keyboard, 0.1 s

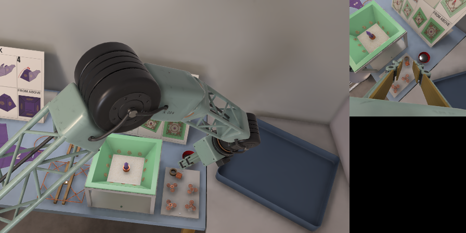R 152 994 693, -33 90 29, 80 10 60, 38. Camera 1126, 7 73 67, 99 -10 0

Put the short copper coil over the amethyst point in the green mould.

> d4 f3 s2 i2 q3 j1
